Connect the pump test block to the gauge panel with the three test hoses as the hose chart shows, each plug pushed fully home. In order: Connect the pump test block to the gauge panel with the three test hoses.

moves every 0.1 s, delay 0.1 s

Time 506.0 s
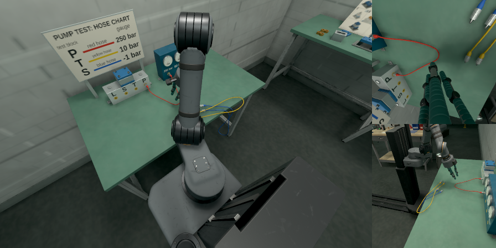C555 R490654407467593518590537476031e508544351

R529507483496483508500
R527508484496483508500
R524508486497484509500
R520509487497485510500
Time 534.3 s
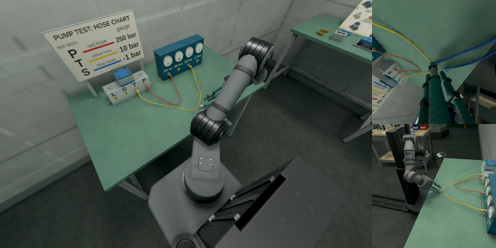C555 R536665406433573511572568489033e559567368

R491515502
R492513501
R493510501
R496508501500500500467
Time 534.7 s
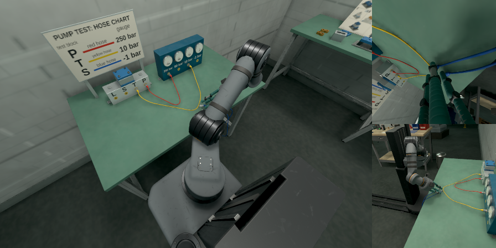C555 R532671407433573510572568489033e558571371

R498506500
R500504500
R499504502
hold
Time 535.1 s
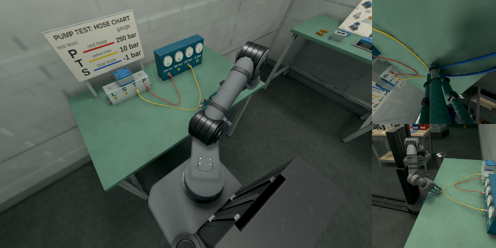C555 R531673407432573510572568489024e558572372

hold
R500501501
R505500501
R512499501
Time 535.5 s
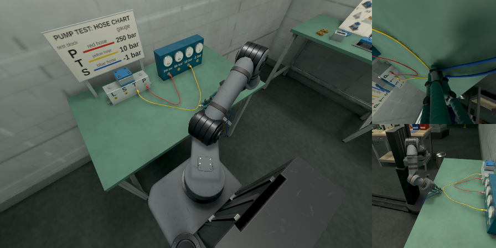C555 R531674407432573510572568489015e558572372

R517499502
R518498502
R515495502
R511490501
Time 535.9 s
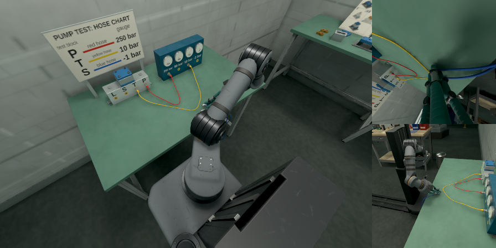C555 R538673407432573510572568489015e562574371

R506484501
R503481501
R501487500
hold
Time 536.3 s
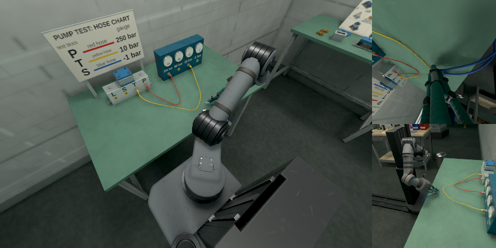C555 R541667408433573511573568489015e563571369

hold
hold
hold
hold
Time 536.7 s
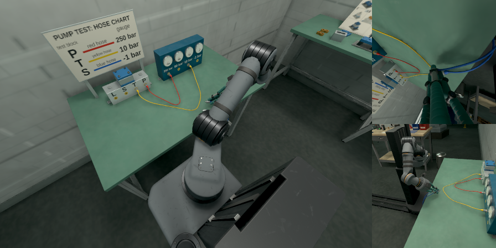C555 R541666408433573510572568489015e563570369

hold
hold
hold
hold
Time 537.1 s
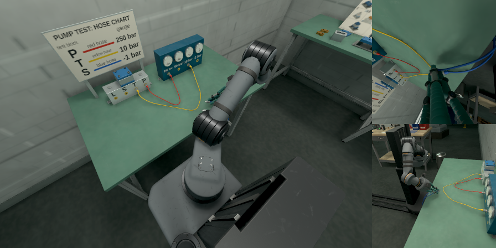C555 R541666408433573510572568489015e563570369

hold
hold
R500494504500504495500
R500489509500509490500
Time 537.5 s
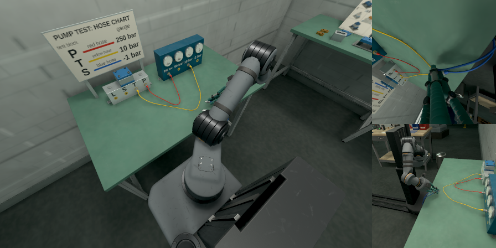C555 R541666408433573510572568489015e563570369

R499488516501511488500
R499489523502511487500
R500491531503511486500
R499493536504511486500
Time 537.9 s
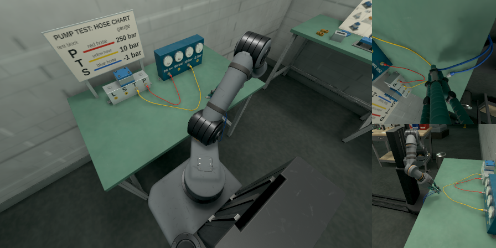C555 R541661415448583521580556478015e551561365

R498494542505511486500
R498496546507511487500
R497497550509510487500
R497498552510510487500
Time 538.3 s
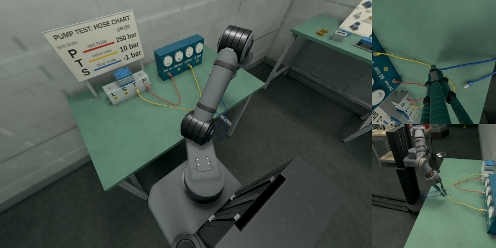C555 R541659433471589534586540468015e537558367

R496500554512509489500
R495501555513508490500
R496502554514507491500
R494503555516507493500
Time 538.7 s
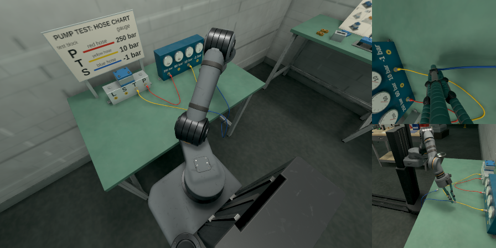C555 R540659456491586550587531462015e527563373

R493504555517506495500
R494504554518506496500
R494505551518505498500
R493506547519505499500
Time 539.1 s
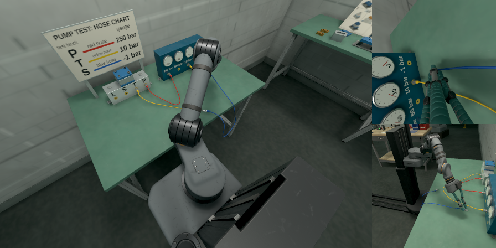C555 R537661480503572569586534461015e519576381

R492507542520505501500
R491508536519505502500
R491508528518504503500
R492508520516503503500
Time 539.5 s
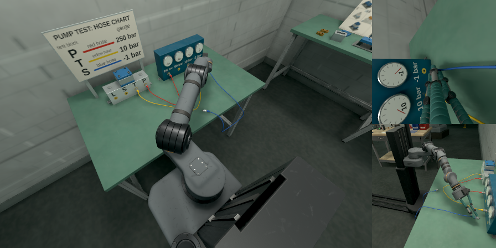C555 R534664498508552585582545465015e511603383

R495506510510501502500
hold
R500501500501500500500
hold
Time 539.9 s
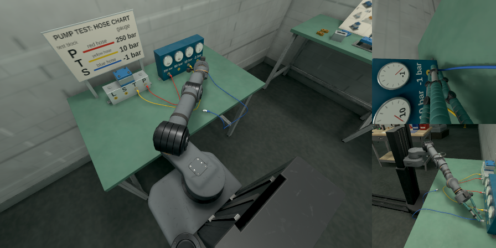C555 R531666503508539592580552470015e508622381

hold
hold
hold
hold
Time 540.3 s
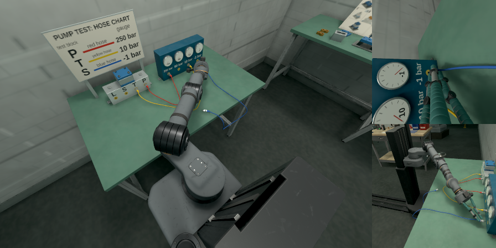C555 R531666504509539592580552470015e508622381

hold
hold
hold
hold
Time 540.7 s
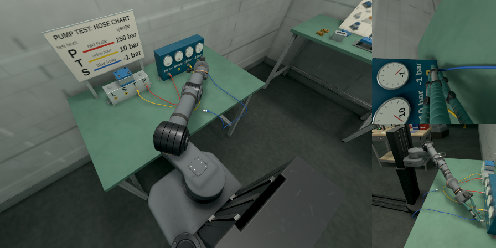C555 R531666504509539592580552470015e508622381

hold
R499500503
R498500506
R497500506
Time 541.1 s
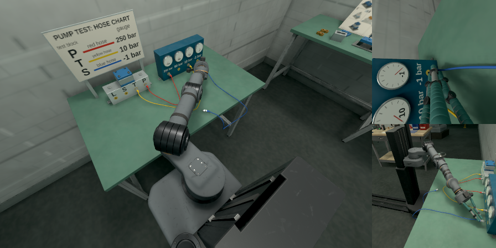C555 R531666504509539592580552470015e508622382

R496500505
R493500506501500501500
R489500507
R487500507500499500500
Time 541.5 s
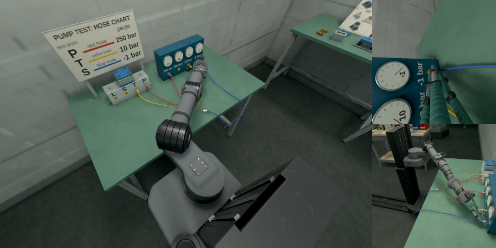C555 R529666507509539592580553470015e508623384

R484500509500498500500
R481501510501497501500
R478501511501496501500
hold
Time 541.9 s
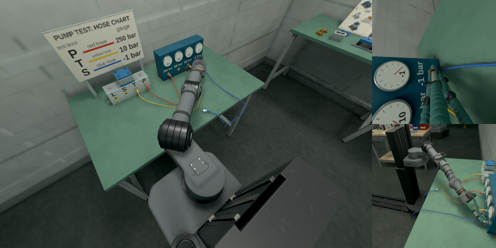C555 R528666509510539592580552470015e507623386

R480501508
hold
hold
R489501504501498501500
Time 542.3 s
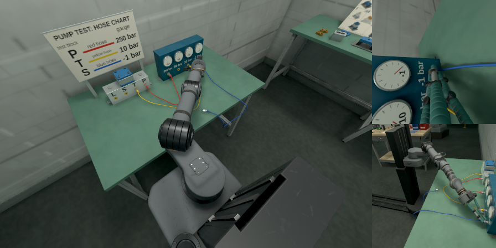C555 R527666509510539591580552469015e507622386

R497501500500500500500
R501500499
R504500497
R504500497
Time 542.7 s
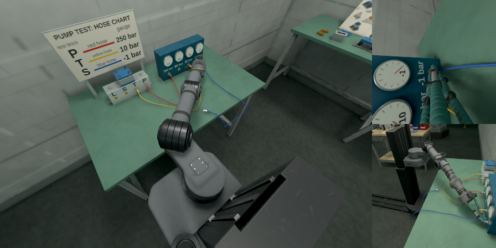C555 R528666508510539591580552469015e507622385

hold
hold
R500499499500500500500
R501499500
R501499500
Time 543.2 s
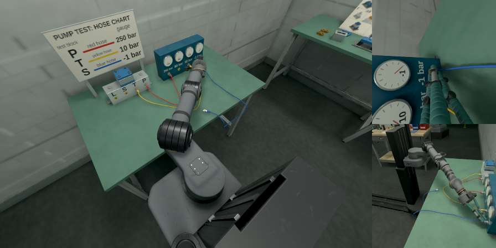C555 R528666508509539592580552470015e508622385

hold
R500500500500500500500
hold
hold
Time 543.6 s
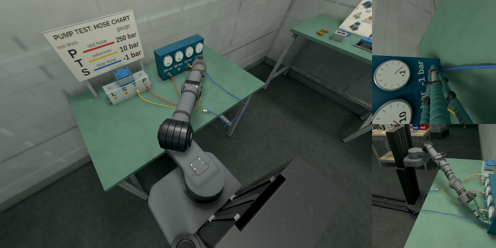C555 R528666508509539592580552470015e508622385

hold
R500500500500500500512
hold
hold
hold
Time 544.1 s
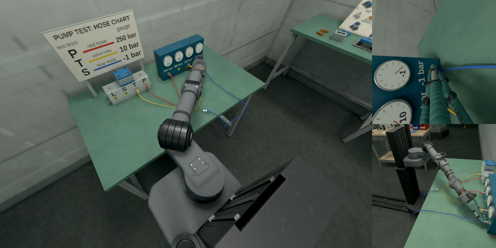C555 R528666508509539592580552470022e508622385

R500500499
R502498495500501500500
R503496489
R501492484
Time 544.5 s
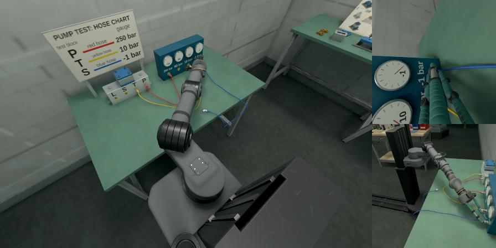C555 R528666507509539592580552470027e507622384

R500490482499500499507
R500489481493500498500
R501490478487499498500
R503490469483498499500
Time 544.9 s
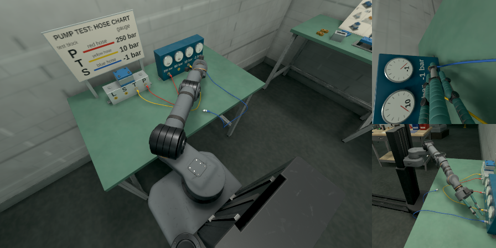C555 R529662500510543590581550468032e505614379

R506492459481498500500
R506492451481498501500
R507495446481497503500
R508497444482497504500
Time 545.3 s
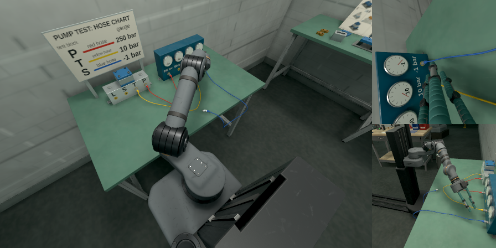C555 R531657483508563577582540459034e509582377

R510499444484498505500
R509500443485497506500
R508501444486496507500
R509502444488496508500
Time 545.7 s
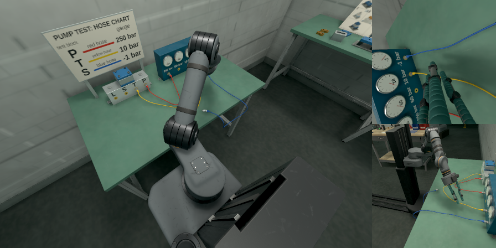C555 R534655459500579562581536454034e516561370

R509503445489496509500
R508503445490496510500
R509503446491496510500
R508504446492494511500
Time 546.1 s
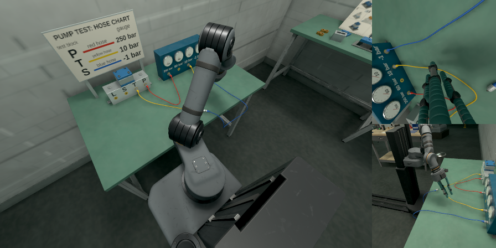C555 R537656435487586549579539453034e524553361

R507505446493493512500
R508507446495492514500
R507508448496491515500
R505511453497490516500e549508496
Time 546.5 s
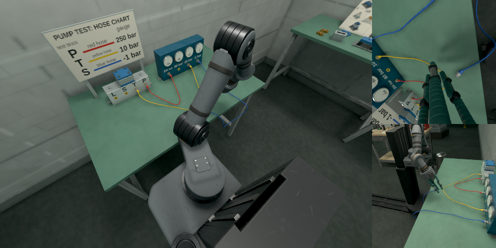C555 R540658412468586539576548456034e536551353

R503513461498490516500
R500514473500490514500
R498513484501491512500
R497508493500495507500
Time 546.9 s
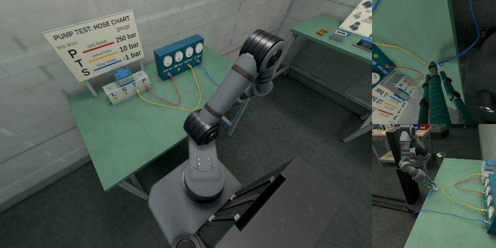C555 R541663395444577532569564466034e555557353

R500503498
hold
hold
hold
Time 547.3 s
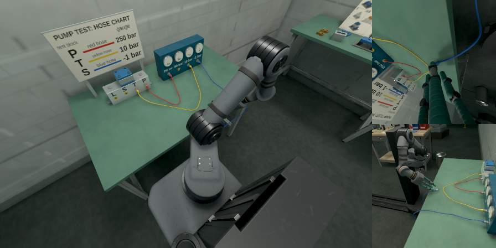C555 R541665393438573530566568469034e561560354

hold
R499502500
R495508501500499500500
R490514503499499500500
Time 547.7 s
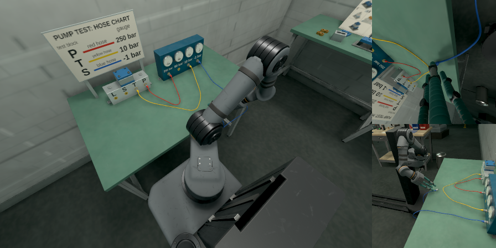C555 R541665393438573529566568469034e561560354

R489515504
R491514503
R494510502
R497507501500500500466
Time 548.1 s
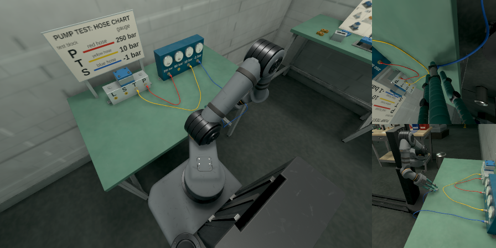C555 R536671395438573528566568469034e561564358

R499505501
R499505501
R499505502
hold
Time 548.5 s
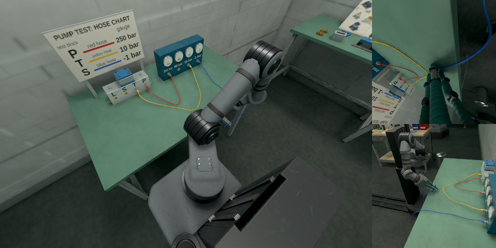C555 R536673395438573528566568469019e561566359

hold
hold
R499498500
R499492500
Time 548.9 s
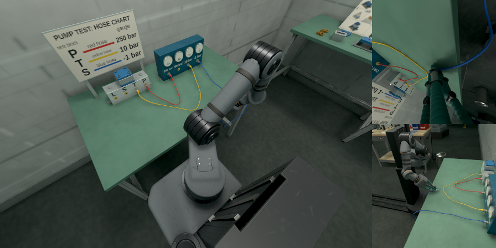C555 R536674395438573528566568469015e561566359

R499483500
R500479500
R500486500
R500495500
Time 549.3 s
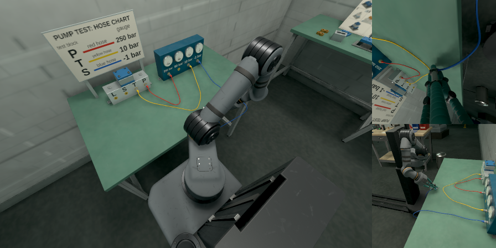C555 R535668395438574528567568469015e558561357

hold
hold
hold
hold
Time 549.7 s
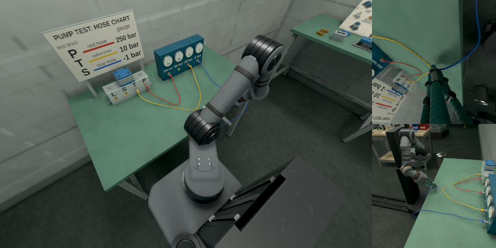C555 R535666395438573528566568469015e558561357

hold
hold
hold
hold
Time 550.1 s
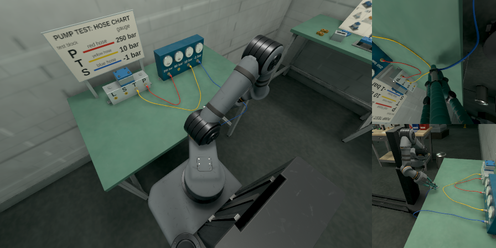C555 R535666395438573528566568469015e558561357

hold
hold
R492493501498504495500
R482486502496508491500
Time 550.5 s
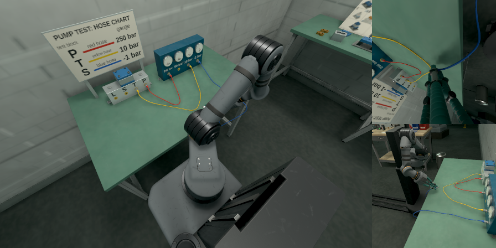C555 R535666395438573528566568469015e558561357

R467485502496510489500
R456488503496511489500
R451492504496510490500
R449494504497509492500
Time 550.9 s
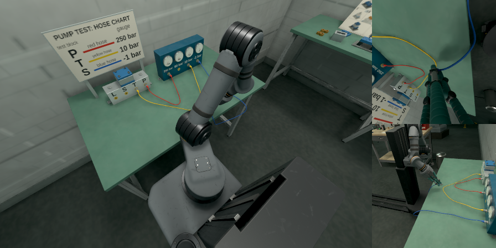C555 R522661397455583532570555455015e534549351

R448496504499508494500
R447497504500507495500
R448498505500507496500
R447499505500507497500
